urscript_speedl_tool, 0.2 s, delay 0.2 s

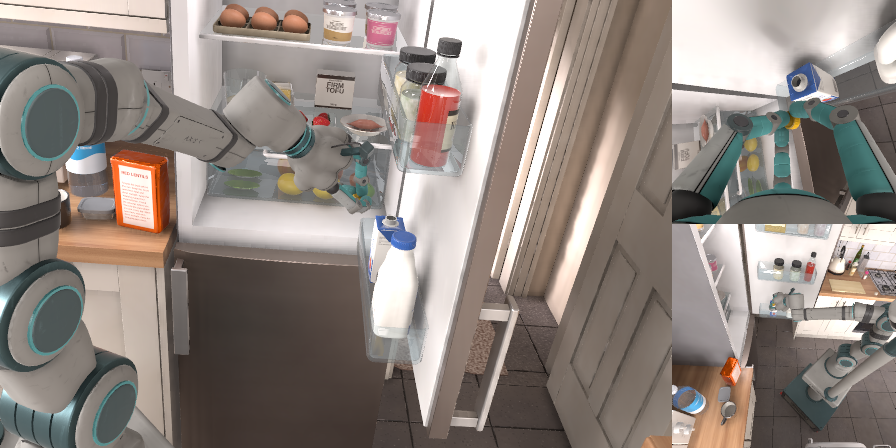R 92 487 1001, 62 65 44, -53 76 -37, 11, tips 0 -2 175, 20 7 177, -21 8 177. Camera 723, 5 49 87, 100 -10 0

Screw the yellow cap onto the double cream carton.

speedl(in_tool([0.001, 0.001, -0.001, 0.00, 0.00, 0.00]), a=5)
rq_move(255)
set_thumb([0.000, 0.000, 0.000])
set_index([0.000, 0.000, 0.000])
set_middle([0.000, 0.000, -0.005])
